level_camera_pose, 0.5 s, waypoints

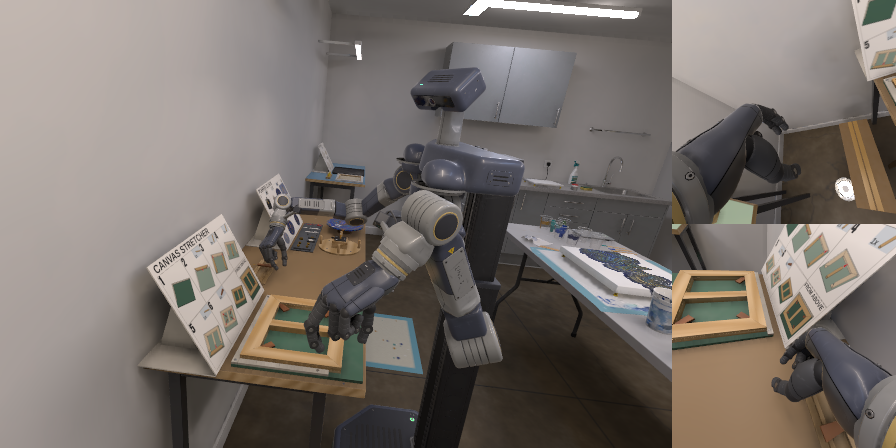R -151 551 1179, 39 89 -23, -60 5 -79, 14, tips 15 26 124, 15 66 125, 6 44 74, -10 40 66, -21 39 59. L 40 345 484, -1 100 0, 95 1 32, 58, tips 15 -10 125, 23 -83 125, 7 -83 125, -10 -40 66, -22 -39 59. Base. Camera 626, 3 31 95, 100 -9 0
R462638545539589477440505421014t500500500i500500500m500500500r500500500l500500500 L510586371499600500595501532058t500500500i500500500m500500500r500500500l500500500 B500500500

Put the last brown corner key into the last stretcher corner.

R454638559515589458403505474013i500499500m500500499r500500499l501500499 L510586371499600500595501532059
